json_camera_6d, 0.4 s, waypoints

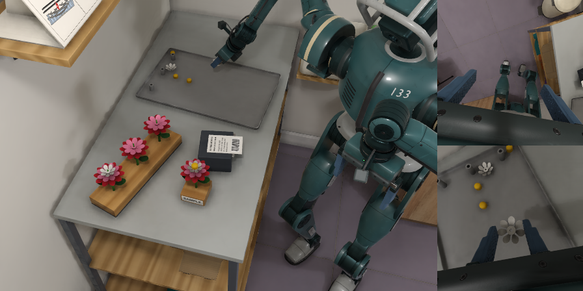R -3 -326 1718, -47 30 83, 54 -64 54, 43. L 309 89 969, 0 65 76, -69 -55 47, 110. Base. Camera 1197, 0 -65 -76
{"right": {"position": [-0.003, -0.326, 1.718], "rotation": [-0.700, -0.702, -0.135, 0.542, -0.645, 0.539], "gripper": 0.043}, "left": {"position": [0.309, 0.089, 0.969], "rotation": [-0.728, 0.523, -0.444, -0.686, -0.553, 0.474], "gripper": 0.110}, "base": [0.000, 0.000, 0.000]}

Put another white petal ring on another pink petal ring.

{"right": {"position": [-0.081, -0.254, 1.592], "rotation": [-0.700, -0.700, -0.141, 0.535, -0.645, 0.546], "gripper": 0.033}, "left": {"position": [0.310, 0.089, 0.969], "rotation": [-0.728, 0.523, -0.444, -0.686, -0.553, 0.473], "gripper": 0.110}, "base": [0.000, 0.000, 0.000]}
